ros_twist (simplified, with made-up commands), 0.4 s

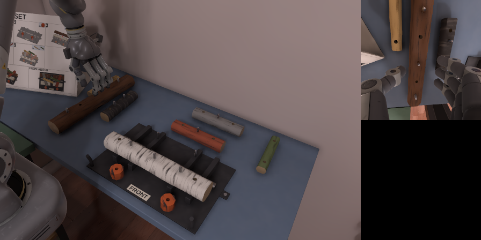R 542 250 103, -1 -13 -99, 1 -99 13, 66, tips 0 -46 175, 30 44 178, 0 44 178, -30 44 178. Base. Camera -12 -451 640, 67 39 -64, 53 -85 3

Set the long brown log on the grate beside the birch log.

twist: {linear: {x: 0.011, y: 0.020, z: -0.019}, angular: {x: -0.01, y: -0.01, z: -0.09}}
gripper: {position: 0.067}
thumb: {thumb_x: 0.000, thumb_y: 0.000, thumb_z: 0.000}
index: {index_x: 0.000, index_y: 0.000, index_z: 0.000}
middle: {middle_x: 0.000, middle_y: 0.000, middle_z: 0.000}
ring: {ring_x: 0.000, ring_y: 0.000, ring_z: 0.000}
cmd_vel: {linear: {x: 0.000, y: 0.000}, angular: {z: 0.000}}
